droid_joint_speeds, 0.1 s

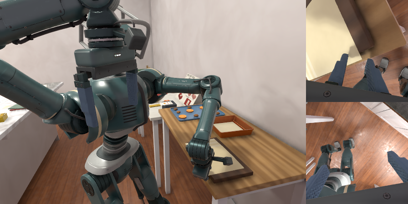R joints 6 135 28 106 -35 102 -148, 294 -295 432, 0 0 -100, 0 -100 0, 110. L joints 96 1 -118 90 -87 94 85, 401 65 39, 2 54 -84, -2 -84 -54, 34. Torso joints 438. Base. Camera 546 -541 563, -51 79 -33, 85 52 -5

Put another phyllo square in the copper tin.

[0.00, 0.00, 0.00, 0.00, 0.00, 0.00, 0.00, 0.00, -0.06, 0.06, -0.07, 0.03, -0.08, -0.07, 0.00, 0.69, 0.000, 0.000, 0.000, 0.00]
